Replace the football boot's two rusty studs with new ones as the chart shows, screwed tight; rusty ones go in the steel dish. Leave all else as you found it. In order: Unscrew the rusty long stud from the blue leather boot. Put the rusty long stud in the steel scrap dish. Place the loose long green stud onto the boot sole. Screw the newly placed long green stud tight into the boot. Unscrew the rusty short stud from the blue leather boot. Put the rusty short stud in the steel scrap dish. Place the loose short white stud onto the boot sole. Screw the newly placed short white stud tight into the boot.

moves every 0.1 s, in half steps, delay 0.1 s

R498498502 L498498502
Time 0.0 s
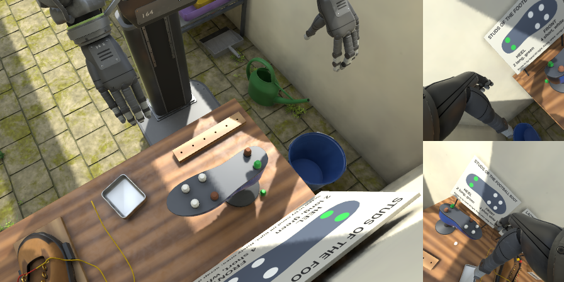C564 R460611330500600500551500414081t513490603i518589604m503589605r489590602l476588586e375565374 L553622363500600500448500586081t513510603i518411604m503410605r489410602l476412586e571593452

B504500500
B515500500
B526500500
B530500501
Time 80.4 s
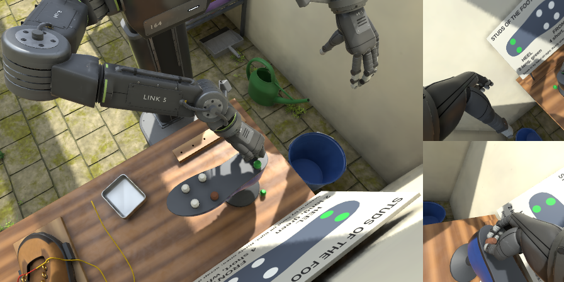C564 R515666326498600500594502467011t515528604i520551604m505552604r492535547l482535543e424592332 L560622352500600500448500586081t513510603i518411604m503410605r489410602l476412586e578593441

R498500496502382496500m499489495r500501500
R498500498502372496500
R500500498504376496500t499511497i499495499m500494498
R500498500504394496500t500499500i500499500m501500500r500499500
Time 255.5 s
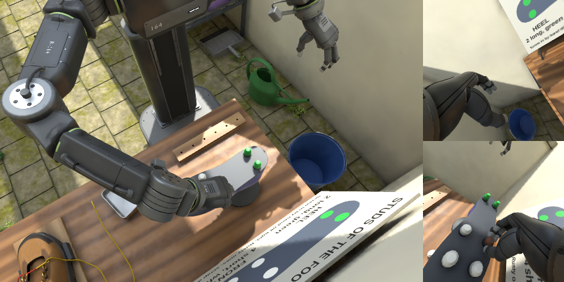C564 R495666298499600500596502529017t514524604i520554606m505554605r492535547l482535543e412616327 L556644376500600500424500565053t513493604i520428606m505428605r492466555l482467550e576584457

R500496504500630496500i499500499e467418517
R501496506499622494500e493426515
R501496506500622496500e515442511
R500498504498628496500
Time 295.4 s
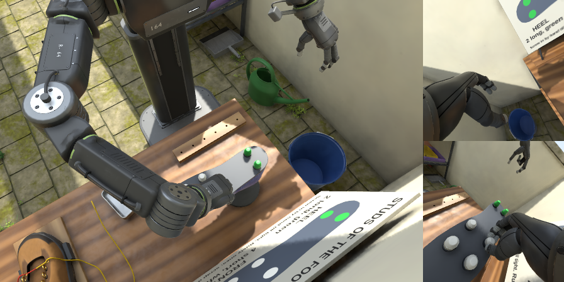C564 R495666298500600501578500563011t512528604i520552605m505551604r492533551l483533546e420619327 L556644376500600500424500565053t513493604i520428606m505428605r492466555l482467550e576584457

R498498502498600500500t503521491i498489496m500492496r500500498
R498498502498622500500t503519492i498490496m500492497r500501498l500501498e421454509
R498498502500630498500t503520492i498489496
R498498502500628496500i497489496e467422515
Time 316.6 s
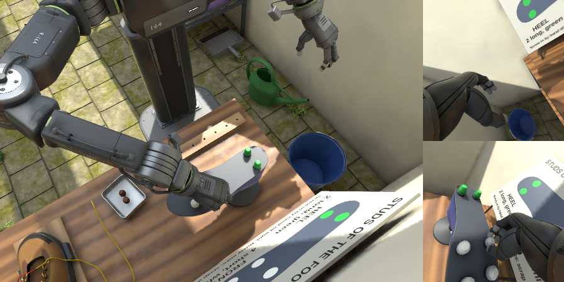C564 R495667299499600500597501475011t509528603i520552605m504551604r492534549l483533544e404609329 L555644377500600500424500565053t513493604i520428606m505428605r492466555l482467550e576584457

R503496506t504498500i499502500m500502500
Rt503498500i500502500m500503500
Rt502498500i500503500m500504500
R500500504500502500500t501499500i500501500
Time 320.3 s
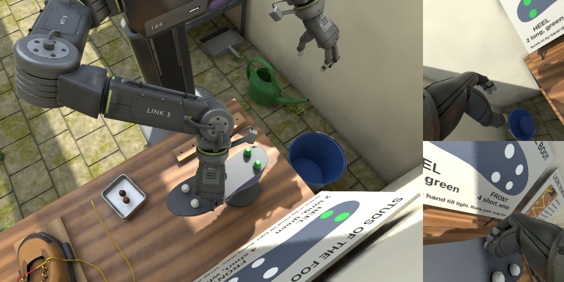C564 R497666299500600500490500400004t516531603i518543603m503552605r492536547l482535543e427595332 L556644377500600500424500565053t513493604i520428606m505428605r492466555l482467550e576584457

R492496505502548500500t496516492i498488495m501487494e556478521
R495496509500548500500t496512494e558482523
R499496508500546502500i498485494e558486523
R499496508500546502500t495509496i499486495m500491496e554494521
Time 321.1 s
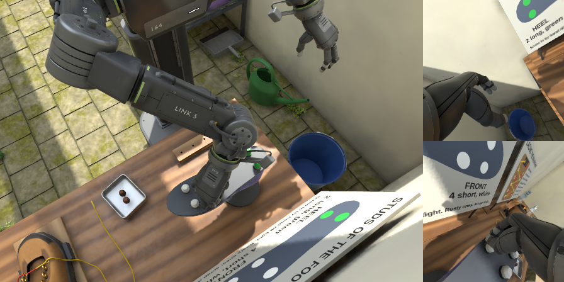C564 R495666297500600499440500420000t520542600i519548605m506548604r492535548l482535543e443590338 L556644376500600500424500565053t513493604i520428606m505428605r492466555l482467550e576584457

Rt492478505i501509500m500511501l500499504
Rt490476505m500507501l500500502
Rt489477504r500500502l500500501
Rt494488501l500500501
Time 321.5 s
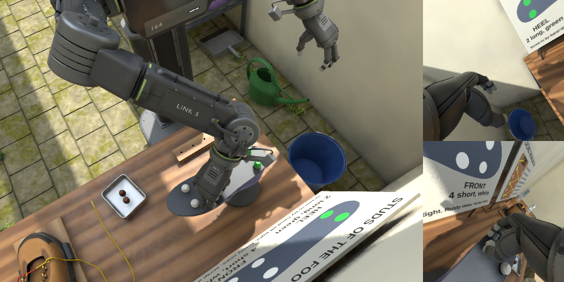C564 R496666298500600499440500420021t515524604i520557605m505558605r492534552l482533548e444590338 L556644377500600499424500565053t513493604i520428606m505428605r492466555l482467550e576584457

Rt500501500l500500501
Rt503506500r500500502l500500501
Rl500500501
hold
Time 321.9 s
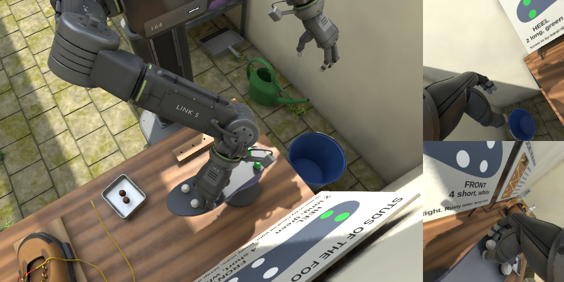C564 R496666298500600500440500420028t511517605i520557605m505558605r492534554l482533549e444590338 L556644376500600500424500565053t513493604i520428606m505428605r492466555l482467550e576584457

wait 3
R498500498
hold
hold
R496500500
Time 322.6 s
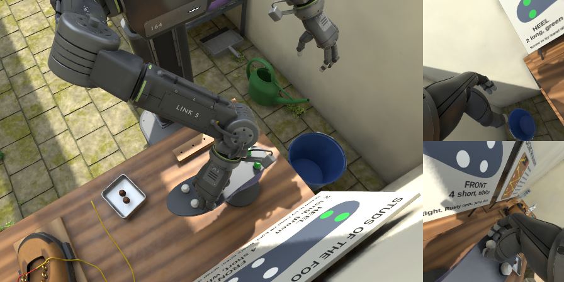C564 R496666298500600500440500420025t513520605i520557605m505558605r492534555l482533550e444590338 L556644377500600500424500565053t513493604i520428606m505428605r492466555l482467550e576584457

hold
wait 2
R498490502
R498480502
R498464502e503478510
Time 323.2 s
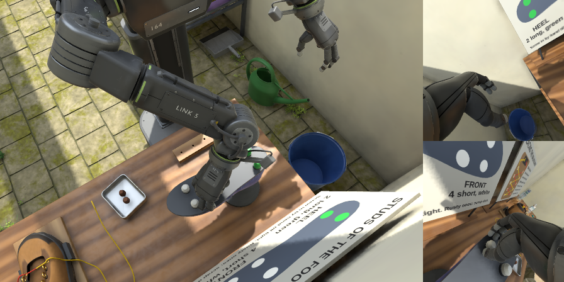C564 R495666298500600500440500420025t513520605i520557605m505558605r492534555l482533550e444590338 L556644376500600500424500565053t513493604i520428606m505428605r492466555l482467550e576584457

R498454502t500498500i500503500m500502500e501470516
R496444502500492500500t500493500i500508500m500508500e491462517
R495440507500482500500t500487500i500513500m500513500e479460514
R487432515500472500500t500483500i500517500m500516500e468444521
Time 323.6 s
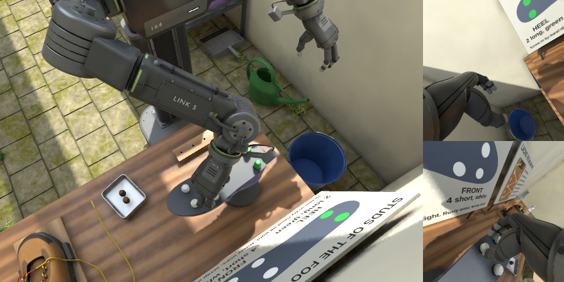C564 R495661298500600500440500420027t512519605i520559605m505559605r492534555l482533550e443585340 L556644377500600500424500565053t513493604i520428606m505428605r492466555l482467550e576584457

R478426526500466500500t500482500i500518500m500517500e454434526
R467426539500462500500t500482499i500515500m500518500e436432528
R461430552500462500500t500486498i500511499m500514500
R457440556500466500500i500507499
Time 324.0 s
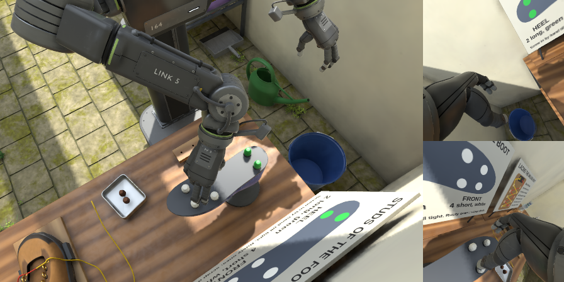C564 R493648301500600500457500410072t512497605i520582606m505581606r492534555l482533550e435575344 L556644377500600500424500565053t513493604i520428606m505428605r492466555l482467550e576584457

R457452554500470500500i500504499
R462466548502476500500
R470476541502482500500
R480486526
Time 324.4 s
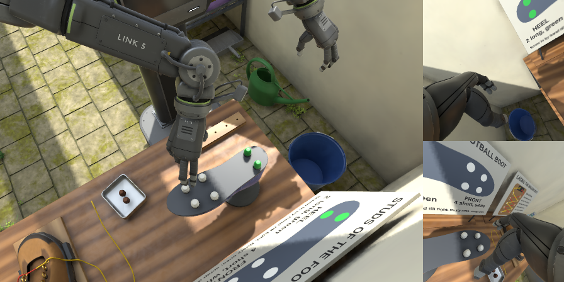C564 R486639310500600499475499403081t512489603i520589604m506589606r492534555l482533550e422567348 L556644377500600500424500565053t513493604i520428606m505428605r492466555l482467550e576584457

hold
hold
hold
R498498502
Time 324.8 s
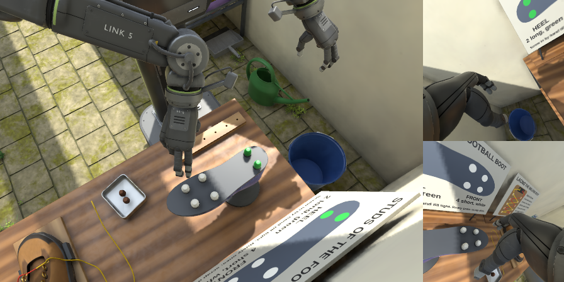C564 R484637314501600500479500402081t512489603i520589604m506589606r492534555l482533550e418566349 L556644377500600500424500565053t513493604i520428606m505428605r492466555l482467550e576584457

hold
hold
hold
R498498502
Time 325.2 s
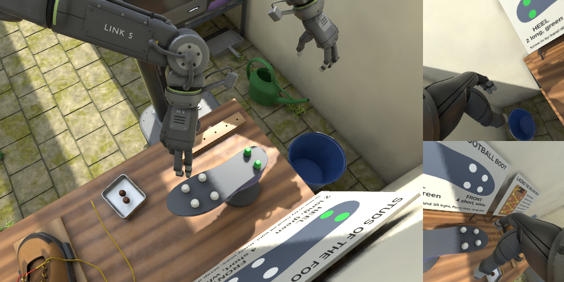C564 R484637314500600500479500402081t512489603i520589604m506589606r492534555l482533550e418566349 L556644377500600500424500565053t513493604i520428606m505428605r492466555l482467550e576584457

hold
hold
hold
hold
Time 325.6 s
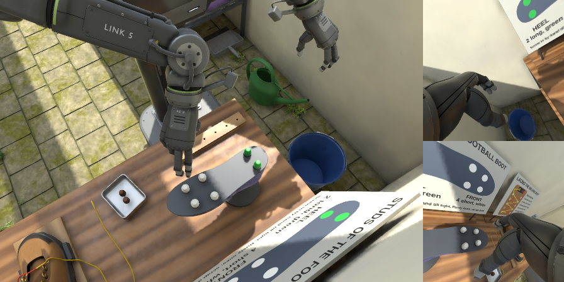C564 R484637314500600500479500402081t512489603i520589604m506589606r492534555l482533550e418566349 L556644376500600500424500565053t513493604i520428606m505428605r492466555l482467550e576584457

done
